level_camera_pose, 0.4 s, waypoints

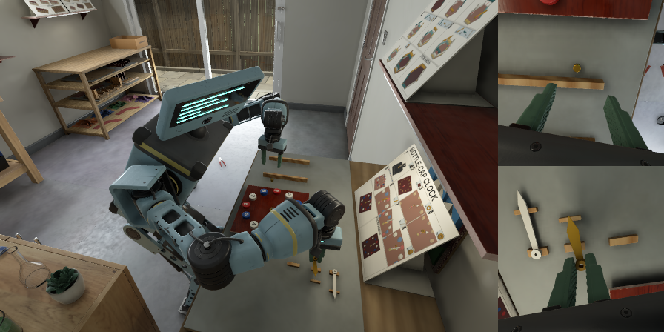R 184 687 472, -1 100 -1, -99 -1 17, 13. L 82 653 925, 0 100 1, -91 -1 42, 60. Base. Camera 1606, -1 59 81, 100 3 0
R546672368499600499401499517013 L521663481500600501409499542060 B500500500

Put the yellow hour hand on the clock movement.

R536664391499600499409498459007 L521663482500600501409499542060
